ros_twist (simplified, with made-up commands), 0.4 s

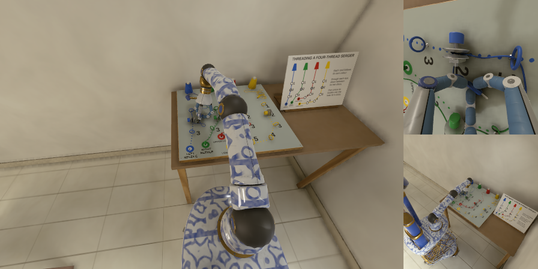R 613 76 784, -33 17 -93, 83 -42 -38, 12, tips 0 -15 132, 12 6 132, -12 7 132. Base. Head -6 51. Camera 15 142 1386, 62 -7 -78, -11 -99 0

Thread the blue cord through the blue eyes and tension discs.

twist: {linear: {x: 0.000, y: 0.000, z: -0.005}, angular: {x: 0.00, y: 0.00, z: 0.00}}
gripper: {position: 0.010}
thumb: {thumb_x: 0.000, thumb_y: 0.000, thumb_z: 0.000}
index: {index_x: 0.000, index_y: 0.000, index_z: 0.000}
middle: {middle_x: 0.000, middle_y: 0.000, middle_z: 0.000}
cmd_vel: {linear: {x: 0.000, y: 0.000}, angular: {z: 0.000}}
head: {pan: 0.00, tilt: 0.00}
